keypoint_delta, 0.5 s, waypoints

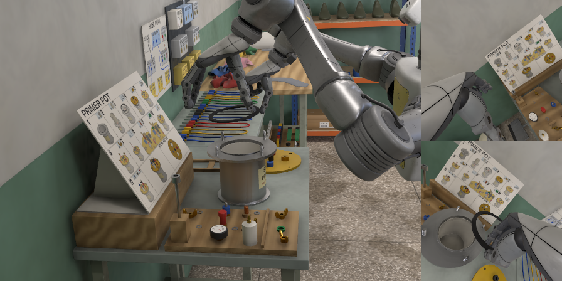R 110 449 1516, 0 100 1, -99 0 16, 7, tips 16 38 134, 26 60 136, 7 61 136, -11 46 60. L 0 299 1093, 0 100 0, 99 0 -17, 104, tips 9 10 133, 25 -112 135, 6 -113 135, -11 -113 131. Base. Camera 687, -2 34 94, 100 6 0

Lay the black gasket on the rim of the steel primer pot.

R512518427493500500507500498t501513496i498494498m499493497r500499500 L500500500500500500500500500 B500500500
